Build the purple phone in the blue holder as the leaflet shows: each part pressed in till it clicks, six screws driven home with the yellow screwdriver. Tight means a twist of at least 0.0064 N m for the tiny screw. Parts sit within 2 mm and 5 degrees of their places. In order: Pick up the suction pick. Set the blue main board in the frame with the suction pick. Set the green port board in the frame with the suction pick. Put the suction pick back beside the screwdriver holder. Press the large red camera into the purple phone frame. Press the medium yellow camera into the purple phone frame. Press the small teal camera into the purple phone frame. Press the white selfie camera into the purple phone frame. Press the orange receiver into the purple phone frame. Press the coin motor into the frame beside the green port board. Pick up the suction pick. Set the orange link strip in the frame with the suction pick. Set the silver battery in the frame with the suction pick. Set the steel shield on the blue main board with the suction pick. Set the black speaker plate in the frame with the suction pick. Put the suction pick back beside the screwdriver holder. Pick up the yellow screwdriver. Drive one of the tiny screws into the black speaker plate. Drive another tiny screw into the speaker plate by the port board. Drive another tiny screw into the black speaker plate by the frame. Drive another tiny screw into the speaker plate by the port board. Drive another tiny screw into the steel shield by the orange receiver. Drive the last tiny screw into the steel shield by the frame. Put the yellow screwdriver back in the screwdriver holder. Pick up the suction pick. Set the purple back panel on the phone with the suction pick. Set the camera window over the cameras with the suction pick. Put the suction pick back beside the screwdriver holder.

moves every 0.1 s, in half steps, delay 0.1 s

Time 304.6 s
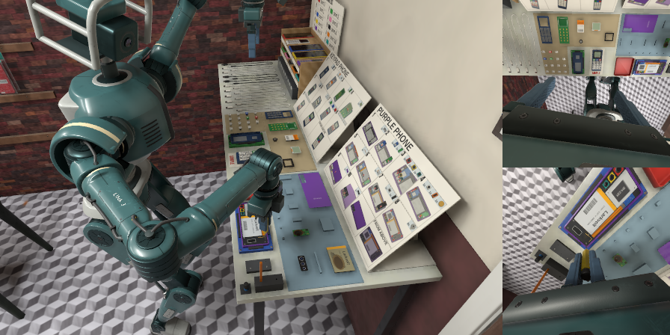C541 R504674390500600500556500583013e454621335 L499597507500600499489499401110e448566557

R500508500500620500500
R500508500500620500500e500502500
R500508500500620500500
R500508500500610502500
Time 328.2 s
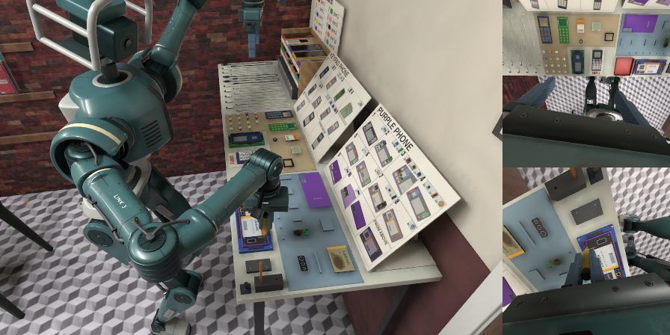C541 R504674390500600499401500515013e454623335 L499597507500600499489499401110e448567557

R500510500500618500500
R500508500500618500500
R500510500500620500500
R500510500500618500500
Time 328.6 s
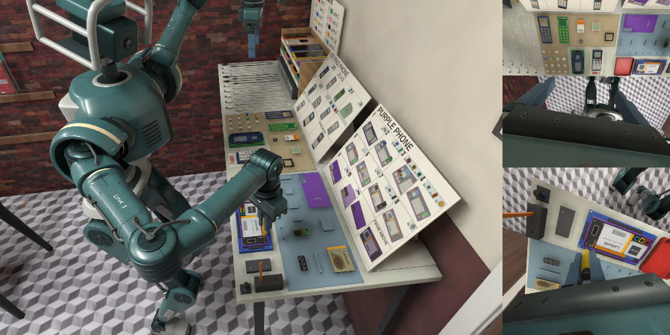C541 R504674390500600500446500584013e454623335 L499597507500600499489499401110e448567557

R500508500500618500500
R500508500500618500500e498502498
R500510500500618500500e498502498
R500510500500618500500e500500500
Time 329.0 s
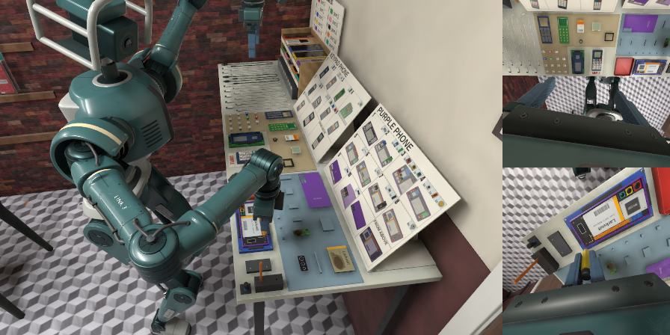C541 R504674390499600500538500593013e454624335 L499597507500600499489499401110e448566557

R500508500500618500500e498504498
R500508500500618500500
R500510500500620500500
R500508500500620500500
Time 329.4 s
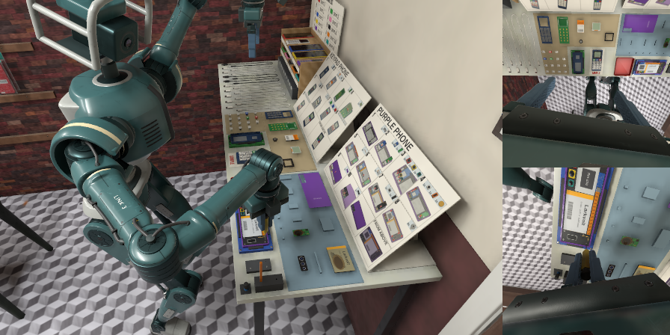C541 R504674390500600500595500532013e454624335 L499597507500600499489499401110e448566557

R500508500500610500500
R500502500500570502500
R500498500500522502500
R500496500500460500500
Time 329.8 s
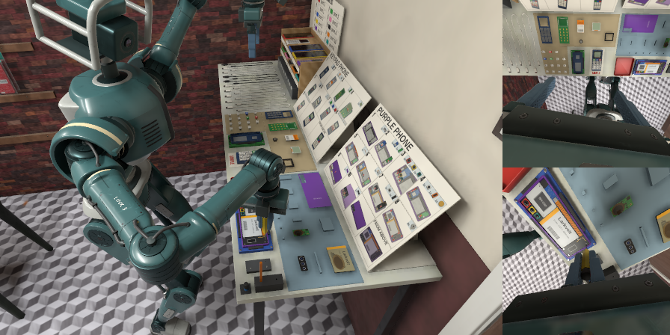C541 R505674390500600500596501471013e454625335 L499597507500600499489499401110e448566557

R500494500500410500500
R500496500500388500500
R500500500500386500500e500488498
R500500500500384500500
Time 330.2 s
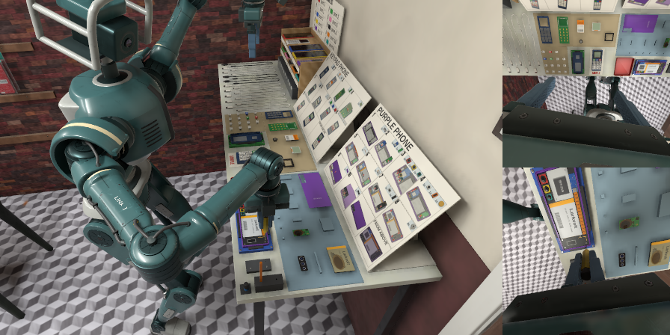C541 R504673390499600500594501534013e454624335 L499597507500600499489499401110e448566557

R500500498500384500500
R500500500500384500500
R500500500500384500500
R500500500500384500500
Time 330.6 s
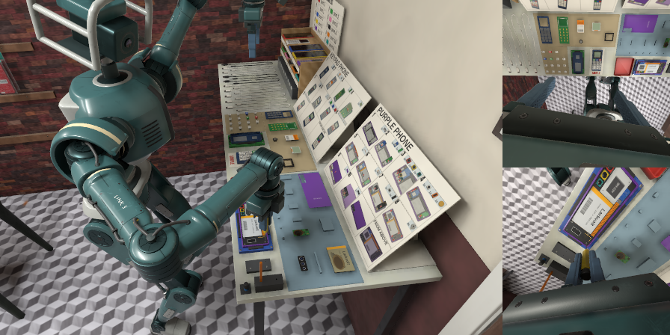C541 R504673390499600500546501589013e454623335 L499597507500600499489499401110e448567557

R500500498500384500500
R500500498502382500500
R500500500502382500500
R500500500500384500500
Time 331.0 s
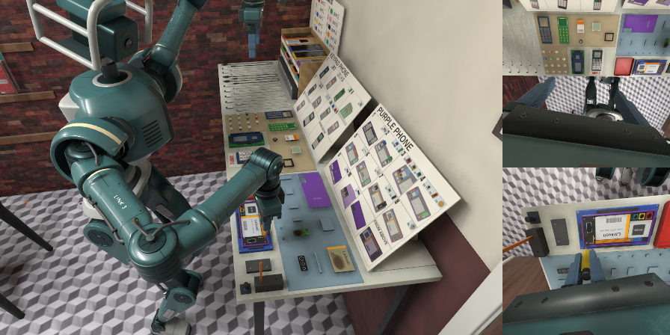C541 R504673390500600500464500593013e454623335 L499597507500600499489499401110e448567557

R500500500500386500500
R500500500500384500500e502492502
R500500500500382500500
R500500500500384500500
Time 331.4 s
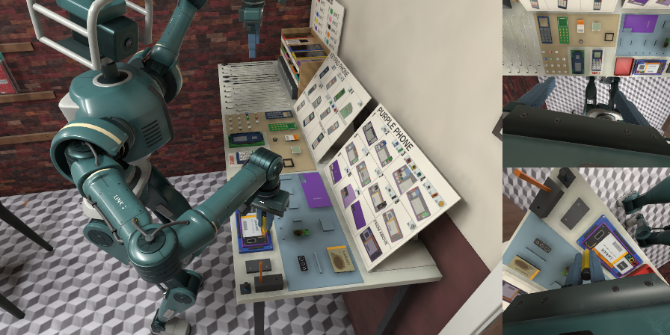C541 R504673390500600500406500534013e454623335 L499597507500600499489499401110e448567557

R500500500500384500500
R502500500500384500500
R502500500500384500500
R500500500500384500500
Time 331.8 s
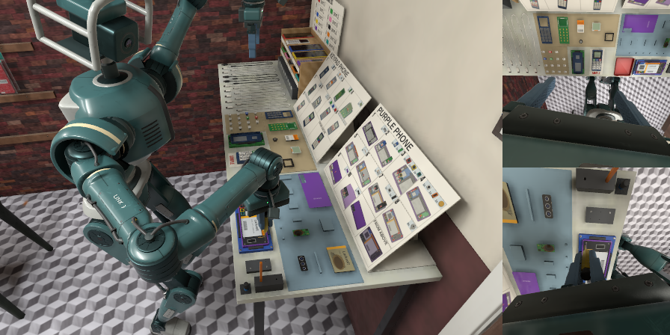C541 R505673390500600500419500442013e454622335 L499597507500600499489499401110e448567557

R500500500500386500500e502490502
R500502500498384500500
R500502500500384500500
R500504502500384500500
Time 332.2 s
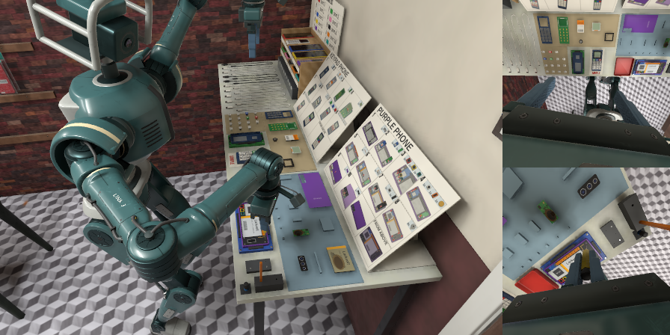C541 R505673390500600500490500401013e454621335 L499597507500600499489499401110e448566557

R500502500500392500500
R500504500500430500500
R500504500
R500506500
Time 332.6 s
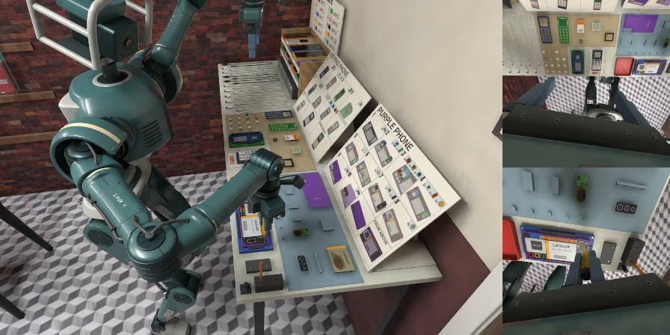C541 R505674390500600500549501413013e454622335 L499597507500600499489499401110e448566557

R500508500
hold
R500508500
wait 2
R500508500500500500500
R500508500500526500500
R500508500500570500500
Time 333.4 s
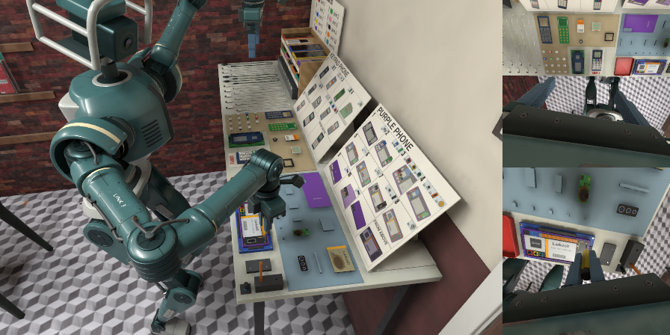C541 R505674390500600500549500413013e454622335 L499597507500600499489499401110e448566557

R500508500500604500500
R500508500500616500500
R500508500500618500500e500502500
R500508500500618500500
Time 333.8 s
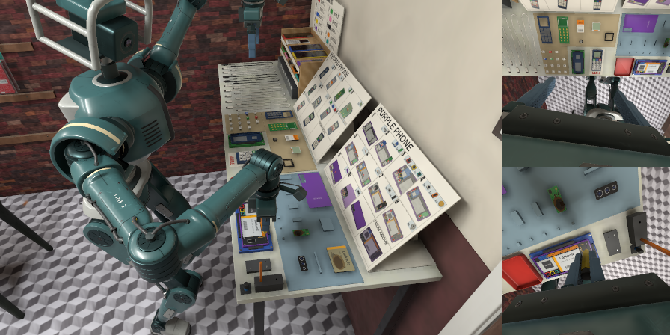C541 R505674390500600500489500401013e454623335 L499597507500600499489499401110e448566557

R500508500500618500500
R500508500500616500500
R500508498502616500500
R500508498502618500500e498500498
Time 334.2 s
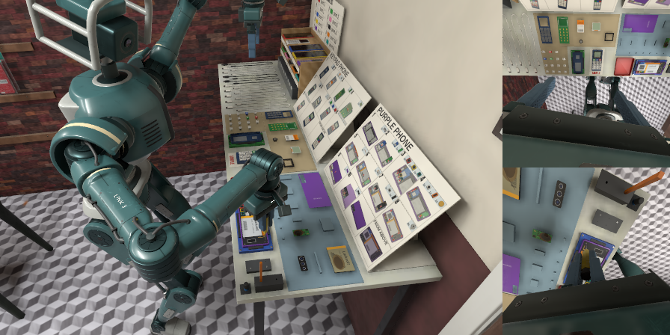C541 R505674390500600499418500443013e454623335 L499597507500600499489499401110e448566557

R500508500500618500500
R498508500500618500500
R498508500500618500500
R498508500500618500500
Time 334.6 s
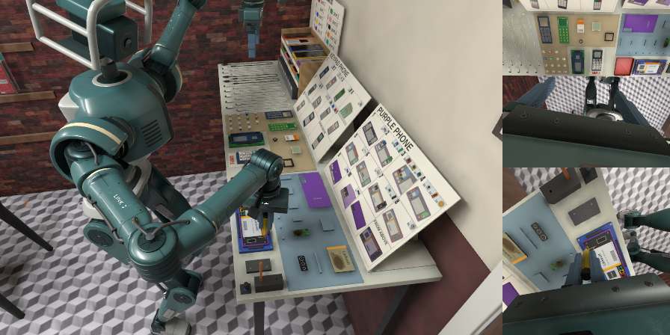C541 R504674390500600500406500534013e454623335 L499597507500600499489499401110e448566557

R500508500500616500500
R500508500500616500500
R500508500500616500500e500502500
R498508500500618500500
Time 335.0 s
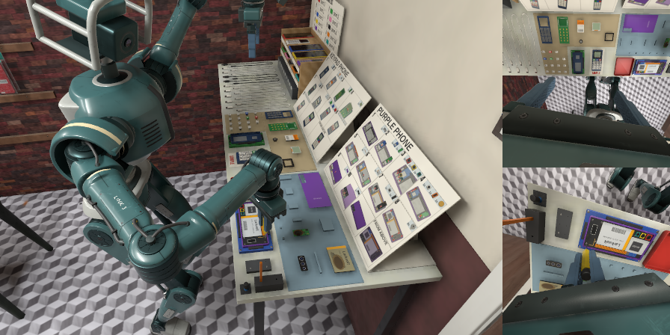C541 R504674390500600500453500588013e454624335 L499597507500600499489499401110e448566557

R500508500500618500500
R500508500500618500500
R500508500500618500500
R500508500500618500500e500502500
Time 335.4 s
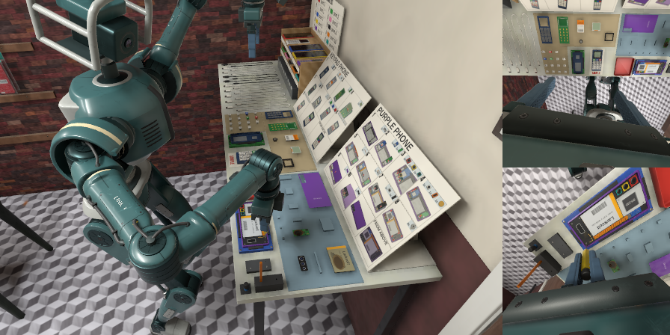C541 R504674390500600500545500589013e454625335 L499597507500600499489499401110e448567557

R500508500500616502500
R500508500500618502500
R500508500500618500500
R500508500500618500500
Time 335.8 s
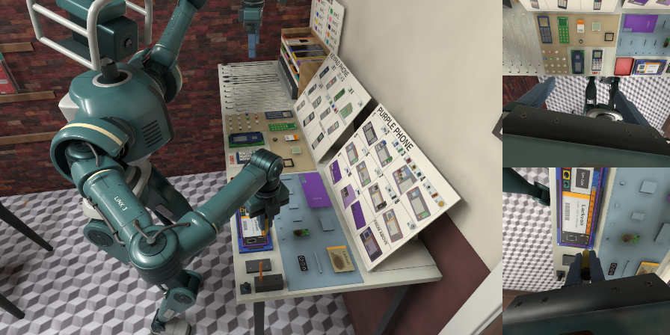C541 R505674390500600500597500526013e454626335 L499597507500600499489499401110e448567557

R500506500500594500500
R500500500500546502500
R500496500500490502500
R498496500500436500500
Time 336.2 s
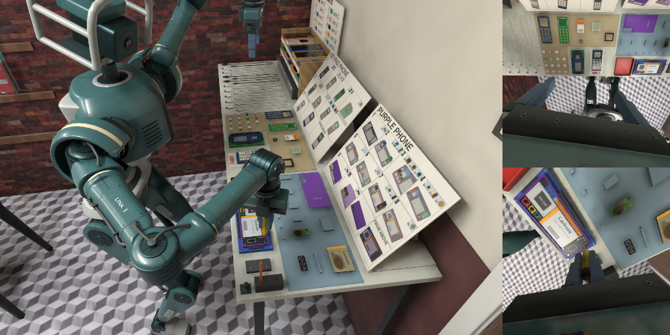C541 R505674390499600500597501476013e454626335 L499597507500600499489499401110e448567557

R498494500500402498500e497488496
R500496500500390500500
R500496500500390500500
R500496500500388500500
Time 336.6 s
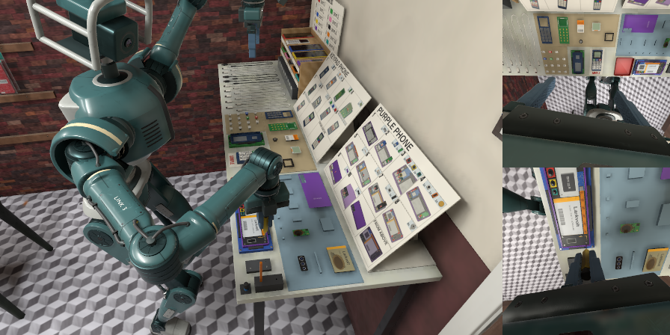C541 R504673390500600500594500534013e454625335 L499597506500600499489499401110e448566557

R500496500500412500500
R500498500500456500500
hold
hold
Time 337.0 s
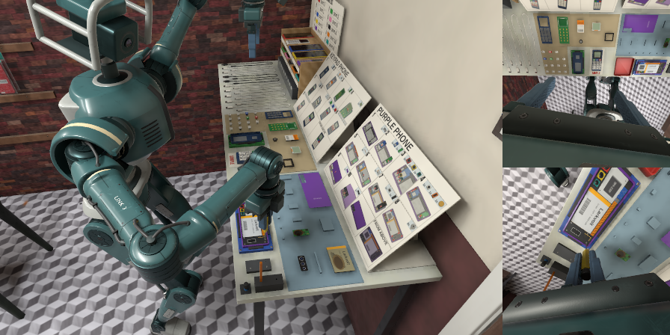C541 R504672390500600500558500581013e454624335 L499597507500600499489499401110e448566557

hold
hold
R500506500
R502512500
R502512500
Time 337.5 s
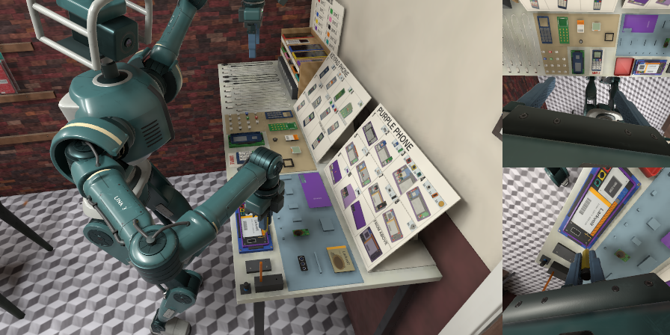C541 R504673390500600500558500581013e454625335 L499597507500600499489499401110e448566557

R500508500
R500508500
R500510500
hold
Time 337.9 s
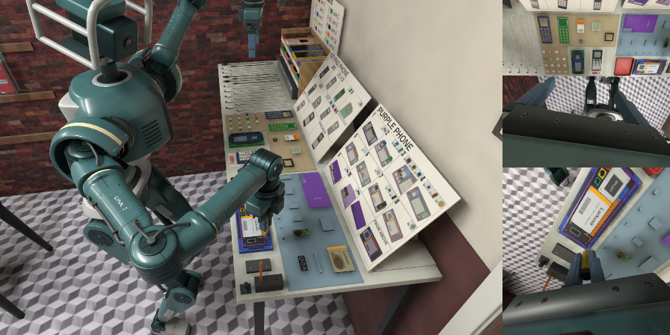C541 R505674390500600500558500581013e454625335 L499597507500600499489499401110e448566557

hold
hold
hold
hold
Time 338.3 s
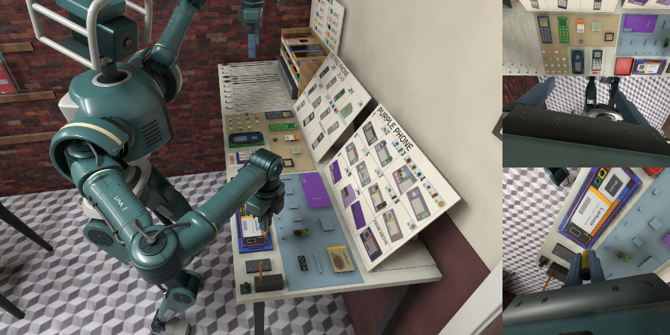C541 R505674390500600500558500581013e454625335 L499597507500600499489499401110e448566557

R498504500
R498498500
hold
R498500500
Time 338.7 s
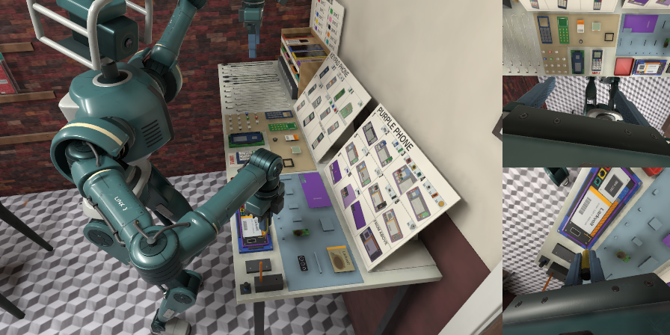C541 R504674390500600500558500581013e454625335 L499597507500600499489499401110e448567557

R500504500
hold
R500508500
R500510500
hold
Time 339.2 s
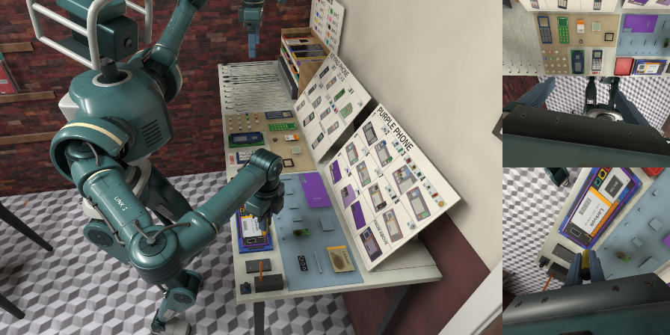C541 R504674390500600500558500581013e454625335 L499597507500600499489499401110e448566557

hold
hold
hold
hold
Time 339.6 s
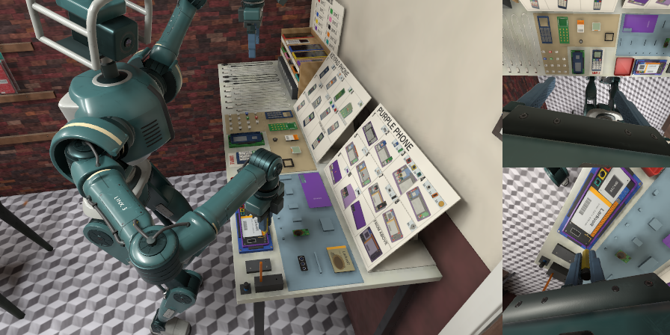C541 R504674390500600500558500581013e454625335 L499597507500600499489499401110e448566557

hold
hold
R500510500500544500500
R502510500500590500500
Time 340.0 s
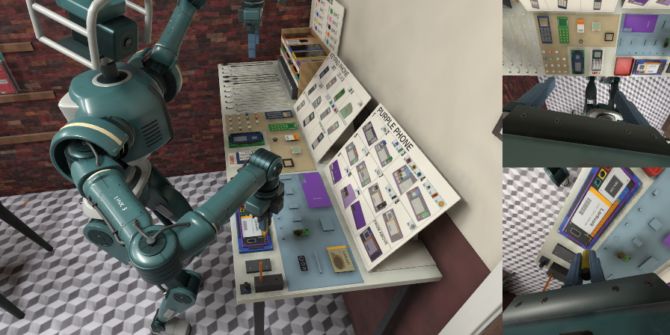C541 R504674390500600500560500580013e454625335 L499597507500600499489499401110e448566557

R502510500500610500500e500502500
R500510500500612500500
R500510500500614500500
R500510500500604500500
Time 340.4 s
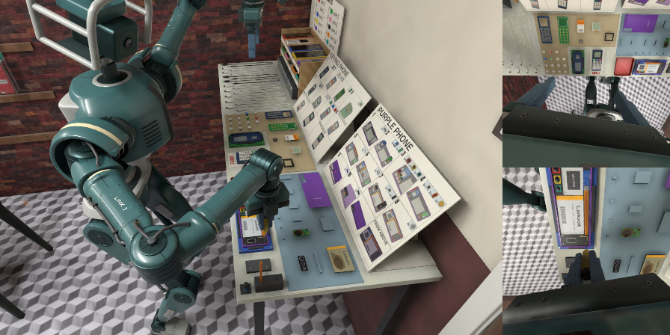C541 R504674390500600500599500513013e454626335 L499597507500600499489499401110e448567557

R500510500500566500500
R500510500500526500500
R500504500
R500498498
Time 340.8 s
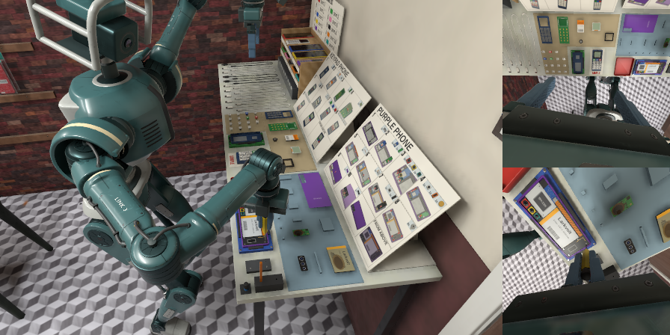C541 R504674390500600500597500474013e454626335 L499597507500600499489499401110e448567557

R500494500
R500490500
hold
R500496500
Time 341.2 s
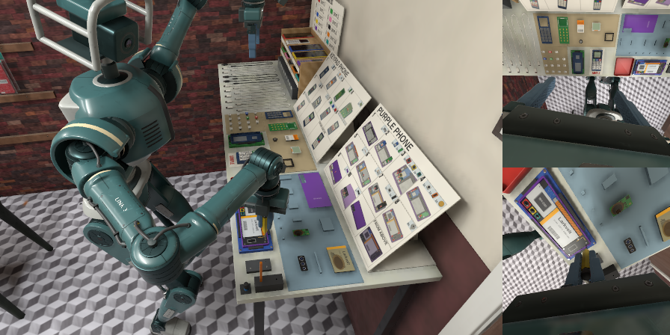C541 R504672390500600500597500474013e454626335 L499597507500600499489499401110e448567557

hold
hold
hold
R500498498500482502500
R497496494500458502500
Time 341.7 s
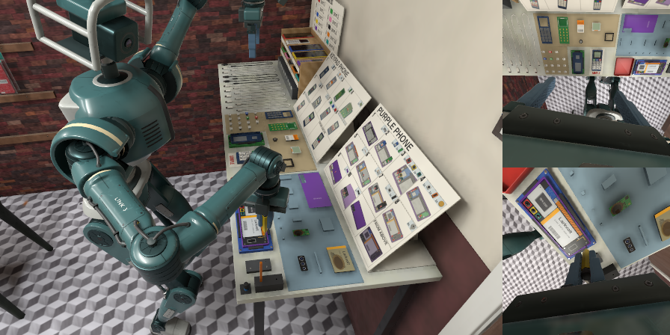C541 R504672390500600500597500475013e454625335 L499597507500600499489499401110e448567557

R494494487500426500500
R488492478500400500500
R483494468500388500500
R480496461500386500500
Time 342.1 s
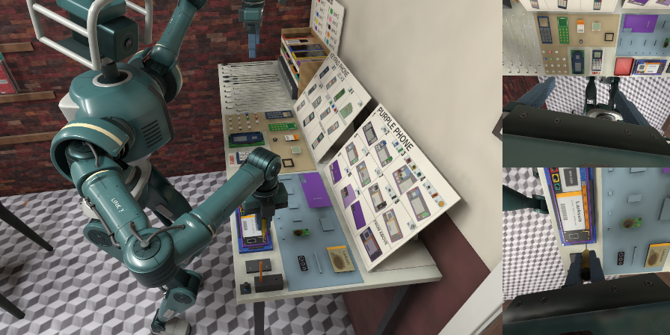C541 R502671386500600500590500543013e451624332 L499597507500600499489499401110e448567557

R474500453500384500500e457488468
R474502449500384502500
R474502451500384502500
R479504457500384500500
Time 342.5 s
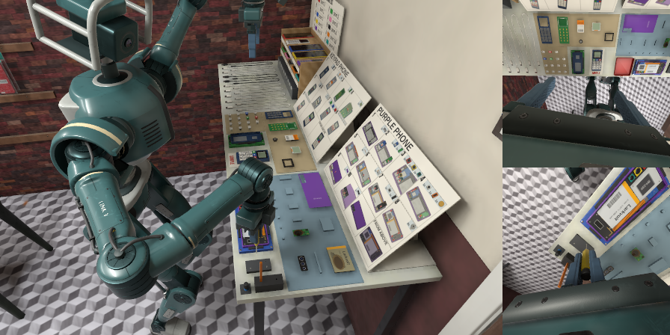C541 R497671377499600500538500593013e444623327 L499597507500600499489499401110e448566557

R482510466500384500500
R488512476500388500500
R494512485500394502500
R497510492500410500500
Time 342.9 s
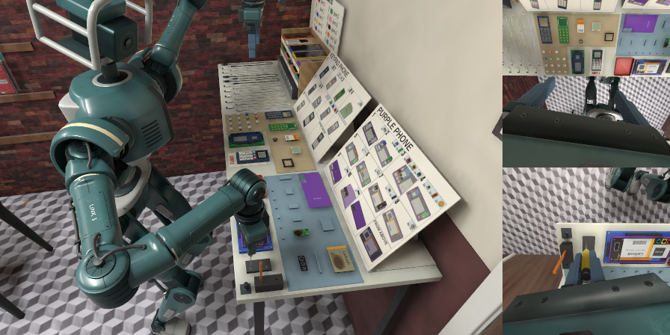C541 R494673370500600500457500590013e436623324 L499597507500600499489499401110e448566557

R500506498500446500500
hold
R500500502
R500500502500500500500
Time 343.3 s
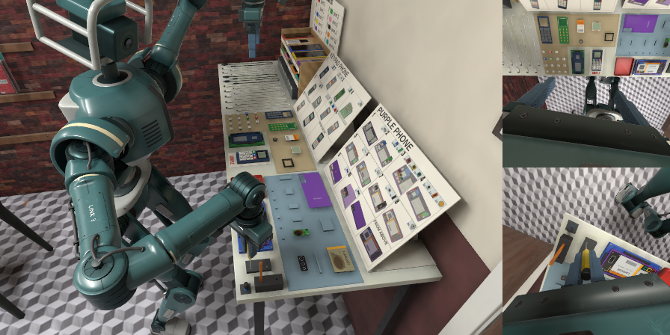C541 R494674370500600500430500571013e436624323 L499597507500600499489499401110e448566557

hold
hold
R500508502
R501514504
R501514504
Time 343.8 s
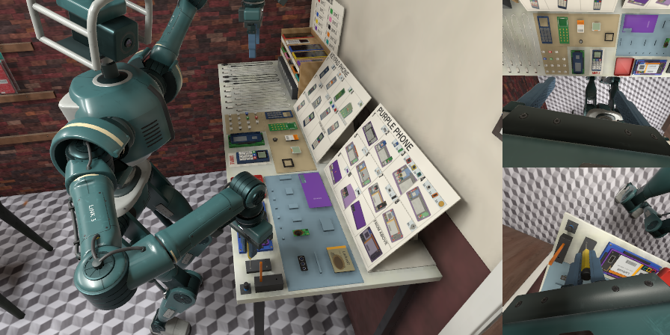C541 R494675370500600500430500571013e436624323 L499597507500600499489499401110e448566557

R500510502
hold
hold
hold
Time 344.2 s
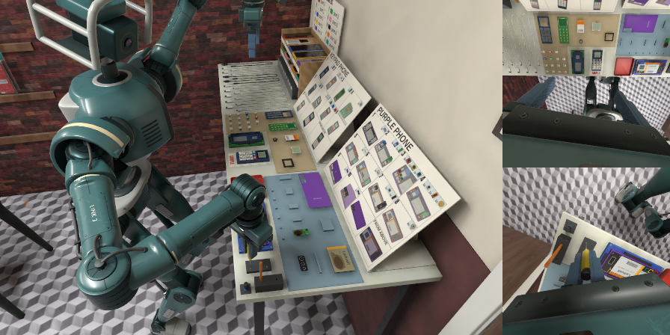C541 R494676370500600500430500571013e436625323 L499597507500600499489499401110e448566557

R502500498
R501496496
hold
hold
R500504500
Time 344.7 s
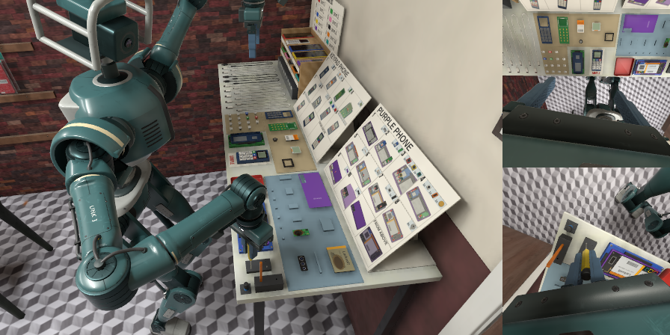C541 R494675370500600500430500571013e436624323 L499597507500600499489499401110e448566557

R500506500
R500506500
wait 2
R500500500
R500498500
R500492500
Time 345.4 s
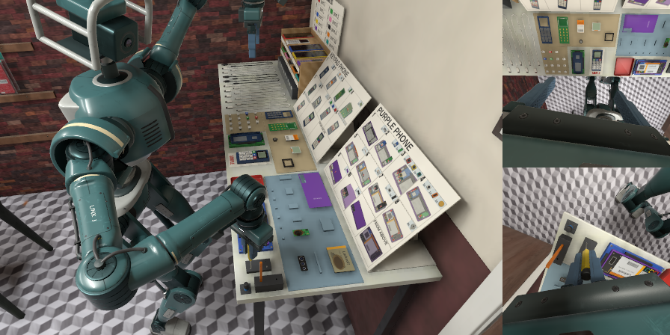C541 R494676370500600500430500571013e436625323 L499597507500600499489499401110e448566557

R500486500e502486500
R500484500e502486500
R501486504500494500500
R502486512500464500500
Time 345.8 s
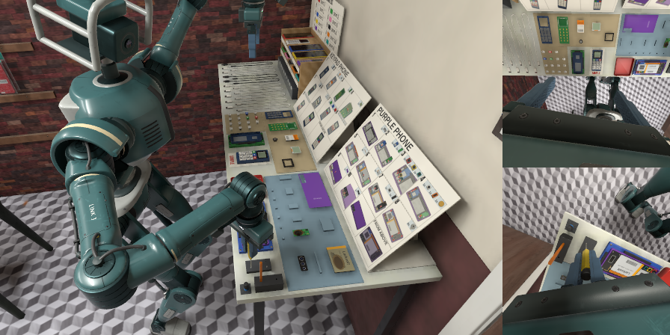C541 R494674370500600500430500571013e436623323 L499597507500600499489499401110e448567557

R503482522500432500500
R504484536500410500500
R504490550500398502500
R504496564500392502500
